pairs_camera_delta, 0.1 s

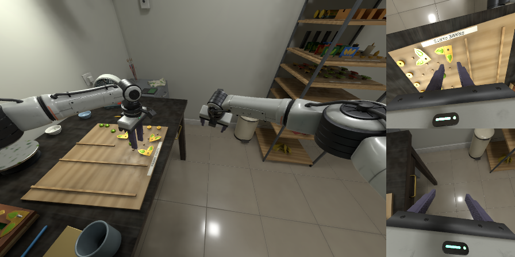R 104 -10 684, 7 31 95, 93 33 -17, 96. L -259 65 601, -17 75 64, -20 61 -77, 41. Base. Camera 525, 0 -76 -65

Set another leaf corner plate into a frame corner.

R: position x=+0 y=+0 z=+0 | L: position x=+0 y=+8 z=+7
